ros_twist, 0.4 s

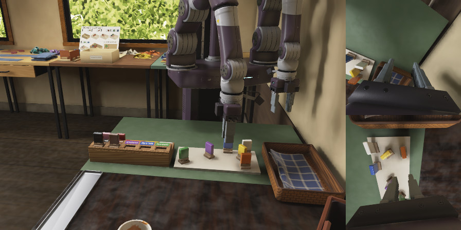R 422 -121 121, 1 -1 -100, 98 -18 1, 28. L 276 161 146, 0 0 -100, 5 100 0, 50. Base. Camera 1214 -479 525, -91 20 -36, 21 98 0

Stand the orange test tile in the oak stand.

right_twist: {linear: {x: 0.046, y: 0.125, z: -0.033}, angular: {x: 0.02, y: 0.00, z: 0.02}}
right_gripper: {position: 0.028}
left_twist: {linear: {x: 0.000, y: 0.000, z: 0.000}, angular: {x: 0.00, y: 0.00, z: 0.00}}
left_gripper: {position: 0.050}
cmd_vel: {linear: {x: 0.000, y: 0.000}, angular: {z: 0.000}}
